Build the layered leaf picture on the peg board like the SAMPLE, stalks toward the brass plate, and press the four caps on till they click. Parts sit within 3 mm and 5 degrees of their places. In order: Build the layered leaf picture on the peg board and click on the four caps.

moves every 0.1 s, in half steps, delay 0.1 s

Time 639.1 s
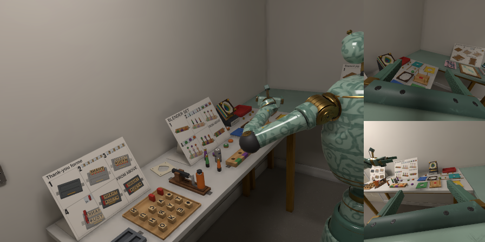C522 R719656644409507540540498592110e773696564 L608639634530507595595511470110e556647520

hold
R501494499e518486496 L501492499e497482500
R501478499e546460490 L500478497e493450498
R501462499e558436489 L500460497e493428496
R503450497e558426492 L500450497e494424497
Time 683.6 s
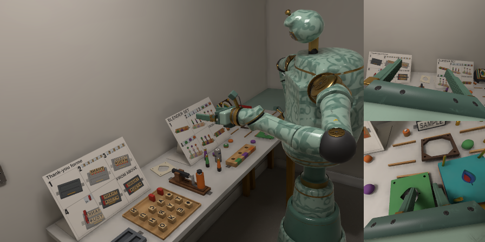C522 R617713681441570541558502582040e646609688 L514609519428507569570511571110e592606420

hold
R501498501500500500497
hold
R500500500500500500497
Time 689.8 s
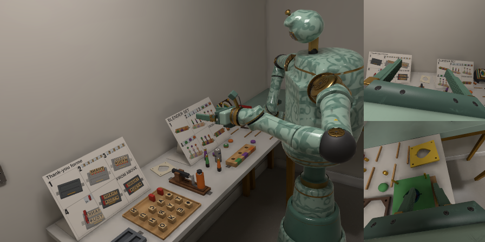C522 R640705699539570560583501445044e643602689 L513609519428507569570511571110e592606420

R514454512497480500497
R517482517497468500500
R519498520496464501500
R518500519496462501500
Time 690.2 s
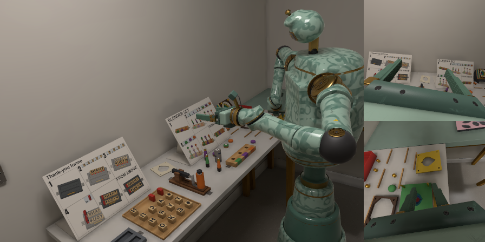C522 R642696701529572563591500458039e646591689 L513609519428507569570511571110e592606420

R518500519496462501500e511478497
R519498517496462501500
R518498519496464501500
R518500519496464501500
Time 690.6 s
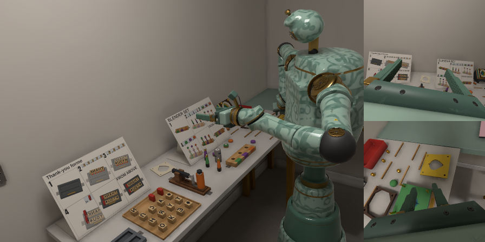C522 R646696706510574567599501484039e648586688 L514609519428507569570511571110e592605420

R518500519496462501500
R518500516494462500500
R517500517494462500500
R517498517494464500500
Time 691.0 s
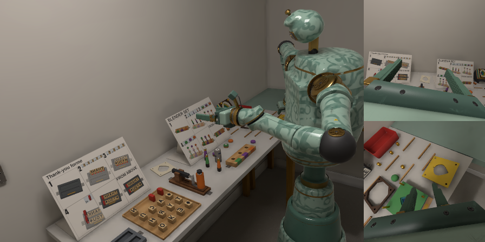C522 R650696709492576564599501511039e648584688 L513609519428507569570511571110e592605420

R518498516496464498500
R518500516496462498500
R517500517496462498500
R517500517496462498500
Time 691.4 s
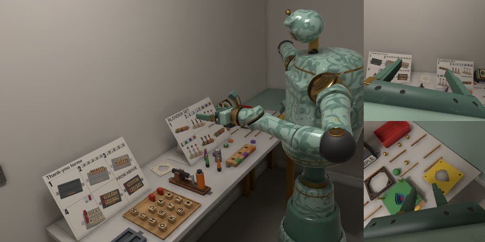C522 R654696713475578557593502538039e648584688 L514609519428507569570511571110e592605420

R518500516496464498500
R518500516496464498500
R518500516496462496500
R518502516497464497500
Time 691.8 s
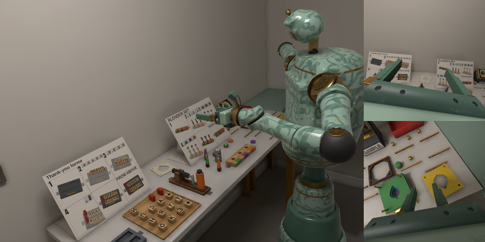C522 R657696717462580546579502561039e648587688 L514609519428507569570511571110e592605420

R512518516497468497500
R505534517497472497500
R498542513499482499500
R494538508
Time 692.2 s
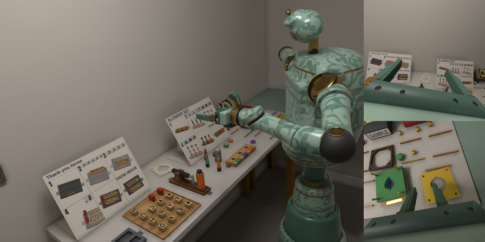C522 R660700721453582534561502579039e649594689 L514609519428507569570511571110e592605420

R496522504
R499506501501500499500
hold
hold
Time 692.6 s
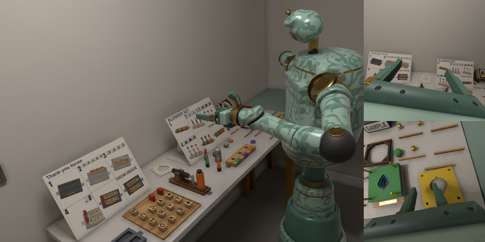C522 R659706722453582532559502581039e649600688 L514609519428507569570511571110e592605420

R496508504
R491516508
R488520511
R488518511
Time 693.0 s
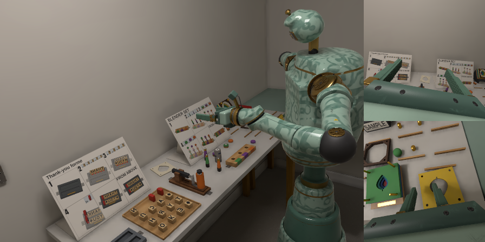C522 R658707723453582532559502581039e649601688 L514609519428507569570511571110e592605420

R491518508
R493520504
R497522503
R500522500
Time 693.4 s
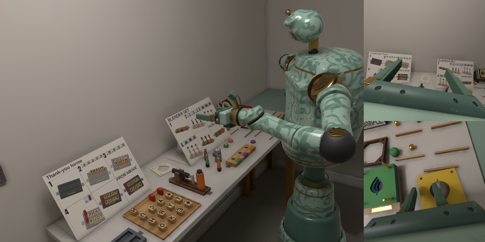C522 R656712725453582532559502581039e649605688 L514609519428507569570511571110e592605420

R501514499
R501506499
hold
hold
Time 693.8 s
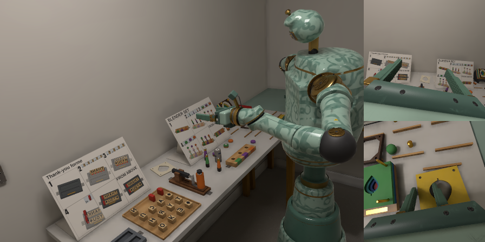C522 R656715725453582532559502581039e650608687 L514609519428507569570511571110e592605420

R500500500501500499497
hold
R500498500500500500497
hold
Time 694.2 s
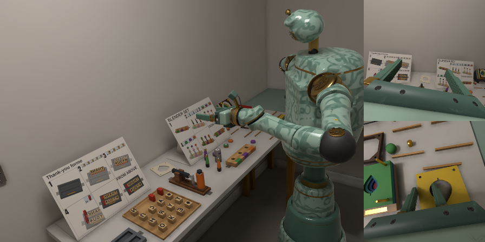C522 R656715724453582533559501581036e650608687 L514609519428507569570511571110e592605420

R500500500500500500497
R500500500
R500500500500500500497
hold
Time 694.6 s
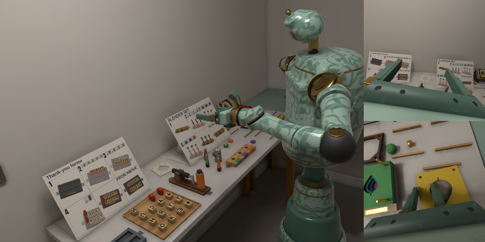C522 R656715724453582533559501581031e650608687 L514609519428507569570511571110e592605420

hold
hold
R499480501
R499458501
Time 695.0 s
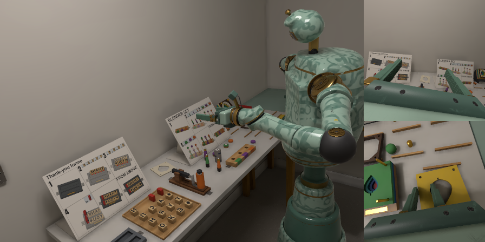C522 R657714724453582533559501581031e650608687 L514609519428507569570511571110e592605420

R500434500499500501497
R500422500499504501497
R497430500500514500497
R494452500500524500497
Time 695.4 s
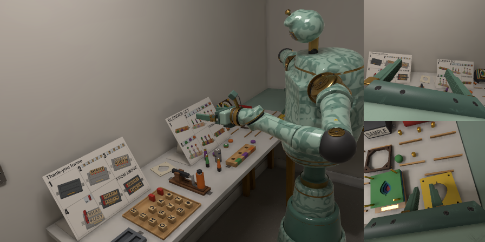C522 R656700725454582534561501579024e649595689 L514609519428507569570511571110e592605420

R494478500499518501497
R497494500499506501497
R500500500500500500497
R503500500500500500497
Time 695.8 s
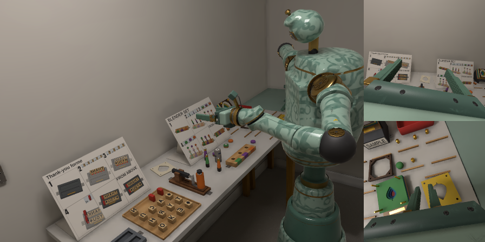C522 R655696725458582538569502573018e648587689 L513609519428507569570511571110e592606420

R501500499500500500497
R500500500500500500497
R500498500500500500497
R500498500500500500497
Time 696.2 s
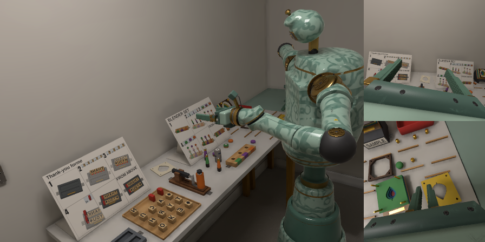C522 R655696725458582538569502573012e648587689 L514609519428507569570511571110e592605420

R500500500500500500497
R500500500
R500498500500500500497
hold
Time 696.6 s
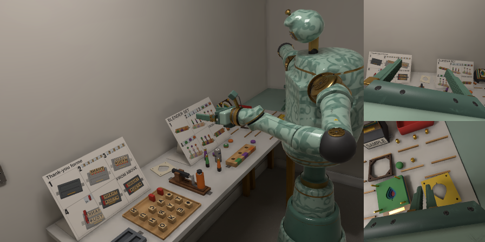C522 R655696725458582538569502573002e648587689 L514609519428507569570511571110e592605420

R501504499501498501537
R506512497503494503500
R510522496506492506500
R516532493507488510500
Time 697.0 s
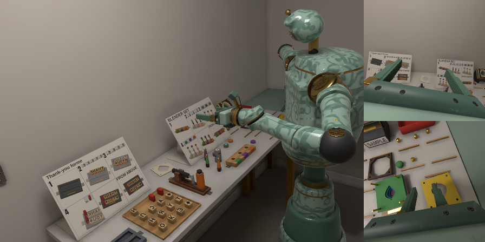C522 R656698724455581538567502574039e648589689 L513609519428507569570511571110e592605420

R517536492508486512500
R513530493508488509500
R507520493507492507500
R504510496
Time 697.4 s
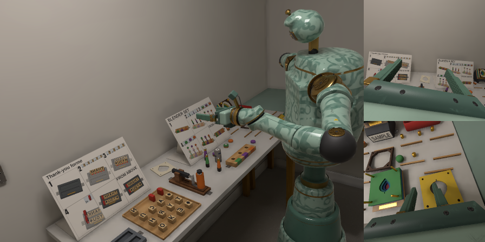C522 R659704723447575538560502580039e650602688 L514609519428507569570511571110e592605420

hold
R500500500500500500500
hold
R497502503
R494508506
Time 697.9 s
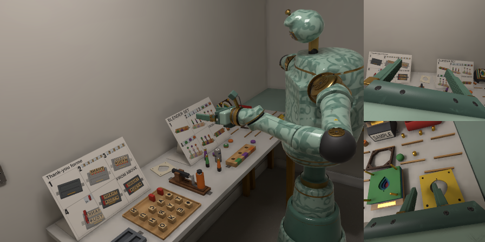C522 R659705723445574539559502581039e650605687 L514609519428507569570511571110e592605420

R488516508
R487520510
R488518508
R491518505
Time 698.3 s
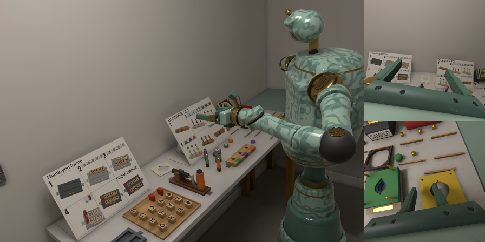C522 R657709725445574538559502581039e650608687 L514609519428507569570511571110e592605420

R494518503
R499522501
R500520500
R501512499
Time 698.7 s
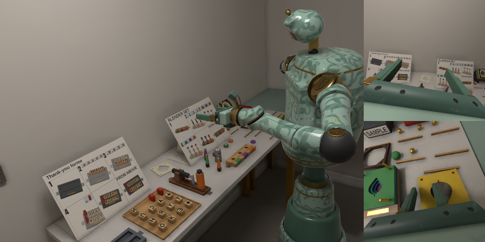C522 R656713725445574538559502581039e651611686 L514609519428507569570511571110e592605420

R501506499
hold
hold
R500498500500500500497
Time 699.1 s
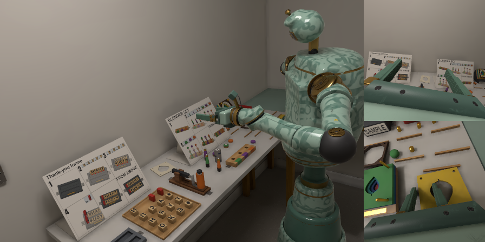C522 R656715725445574539559502581039e651613686 L514609519428507569570511571110e592605420

hold
R500500500500498500497
R500500500
R500500500500500500497
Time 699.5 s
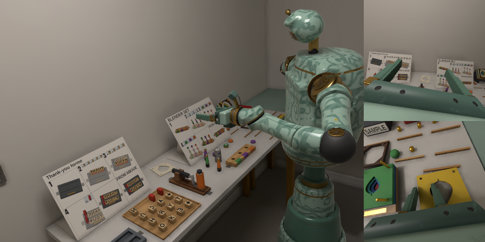C522 R656715725445574538559502581033e651613686 L514609519428507569570511571110e592605420

hold
R500500500500500500497
hold
hold
R501500499
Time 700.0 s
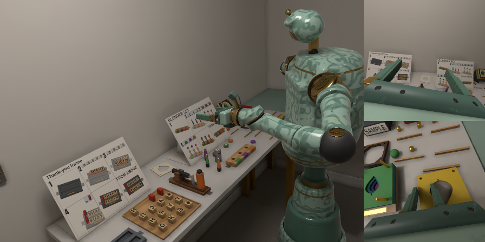C522 R657715725445574539559501581031e651613686 L514609519428507569570511571110e592605420

R504498496
R506498494
R507498496
hold
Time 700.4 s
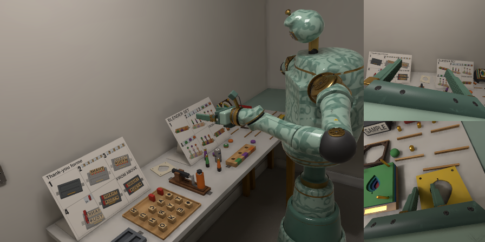C522 R657714724445574539559501581031e651613686 L514609519428507569570511571110e592605420

R501500499500500500497
hold
hold
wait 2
R503500497
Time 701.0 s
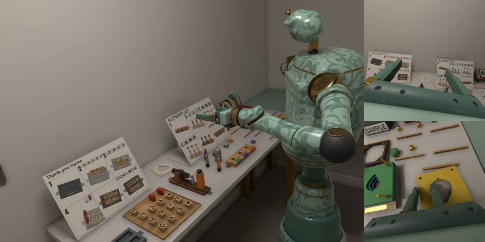C522 R658714724445574539559501581030e651613686 L514609519428507569570511571110e592605420

R507500496
R511500495
R511500495
hold
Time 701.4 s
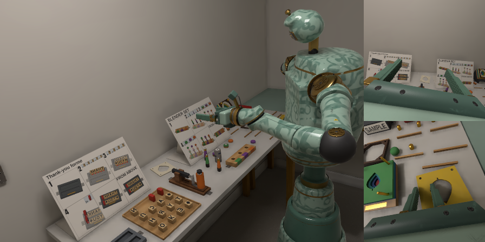C522 R659714723445574539559501581030e651614685 L514609519428507569570511571110e592605420

hold
hold
R500496500
R500486500
R499470501
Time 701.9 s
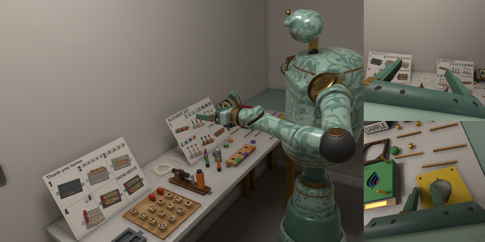C522 R660714723445574539559501581030e652614685 L514609519428507569570511571110e592605420

R499454501
R500434500500502500500
R499420501500506500500
R496438501500518500500
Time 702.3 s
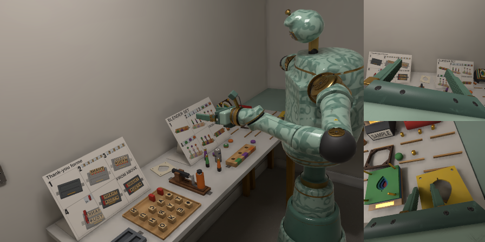C522 R660704723446574539560501580030e650604688 L514609519428507569570511571110e592605420

R492466500500530503500
R489488500500536503500
R489496500500538500500
R489500497500538500500
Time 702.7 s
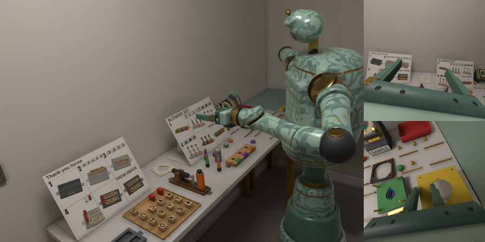C522 R658696723454574549574502567030e648592689 L514609519428507569570511571110e592606420

R489500497501538501500
R489500500501538501500
R489500500500538500500
R490500498500538500500
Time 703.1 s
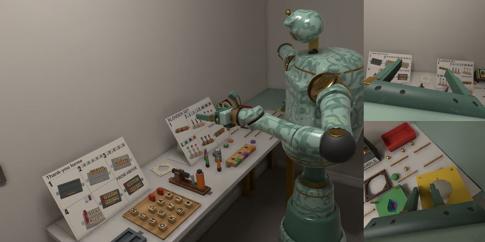C522 R656696723469574560590502544030e648587689 L514609519428507569570511571110e592605420

R489500497500538500500
R489502497500538500500
R490500498503538500500
R490500498503538500500
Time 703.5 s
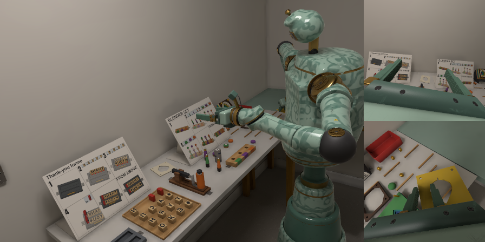C522 R653696722487574566599502517030e647584688 L514609519428507569570511571110e592605420

R489500497500538500500
R489500497500538500500
R490500498501538499500
R492502497501538499500
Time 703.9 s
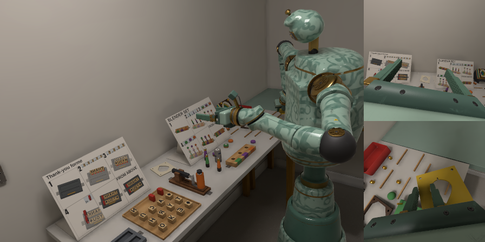C522 R651696721507573567599501489030e647584688 L514609519428507569570511571110e592605420

R490502496501538499500
R489500497500538500500
R489500497500536500500
R494500497500522500500
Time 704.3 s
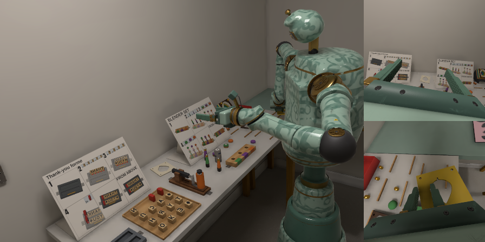C522 R648697721526573563592501462030e646585689 L514609519428507569570511571110e592605420

hold
hold
hold
R496500498501516499500
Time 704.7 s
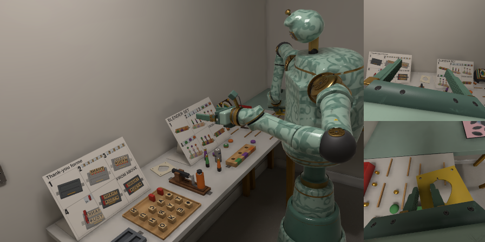C522 R648697720532573560588500453030e646586689 L514609519428507569570511571110e592605420

R492500497501532499500
R487500495501540499500
R486500497501540499500
R487500495500538500500
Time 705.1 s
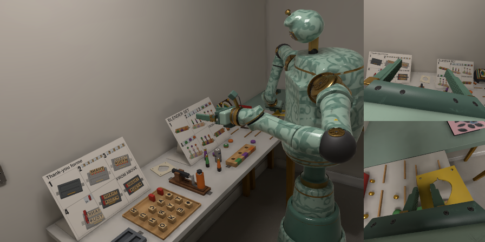C522 R646697720545572552575500434030e645588689 L513609519428507569570511571110e592605420

R489500497500538500500
R490500496501538499500
R487502495501538499500
R487502495500538500500
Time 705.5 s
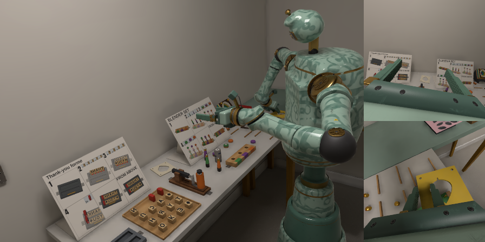C522 R643697719559572538554500416030e644593689 L514609519428507569570511571110e592605420

R489500497500538500500
R487500495500538497500
R487500495500538497500
R487500495501538499500
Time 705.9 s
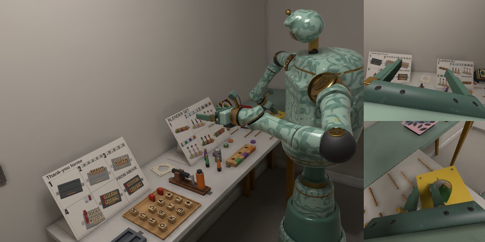C522 R640697718568571519528499404030e642599689 L514609519428507569570511571110e592605420

R487500495501538499500
R489500494500538500500
R487500495500538500500
R487500495500538497500
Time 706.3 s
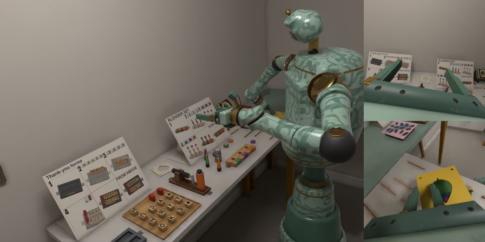C522 R637697717571570500500499400030e639605689 L514609519428507569570511571110e592605420

R487502495500536497500
R487500495500536500500
R487500495500538500500
R487500495500538500500
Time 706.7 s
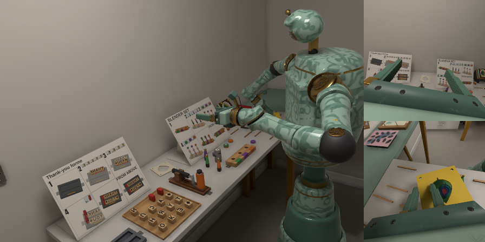C522 R634697717569570480472499404030e636612687 L513609519428507569570511571110e592605420

R487502495499538499500
R489500497500536497500
R486500497501532499500
R490500498500524500500
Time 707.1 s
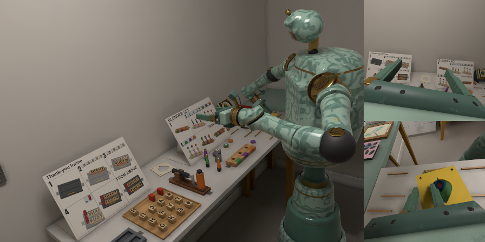C522 R632698716561569461447499415030e629620685 L513609519428507569570511571110e592605420

R494500497500516500500
R497500497500508500500
hold
hold
